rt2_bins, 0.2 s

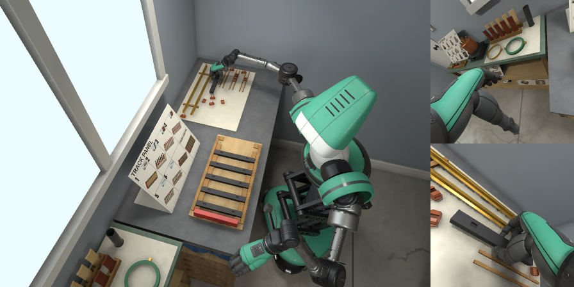R 464 -755 844, 0 -1 -100, 91 -41 0, 9, tips 15 30 124, 16 65 125, 7 44 65, -10 41 58, -21 40 53. L 515 386 1026, 1 -1 -100, -99 -17 -1, 96, tips 15 12 123, 21 -106 124, 4 -106 125, -13 -107 122, -28 -104 102. Base. Camera 662 646 2046, -8 -60 -80, -99 14 0

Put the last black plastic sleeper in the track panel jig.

0 127 128 129 128 128 128 255 128 128 128 128 128 128 128 128 127 128 128 128 128 128 127 128 128 128 128 128 128 0 128 128 128 128 128 128 128 128 128 128 128 128 128 128 128 128 128 128
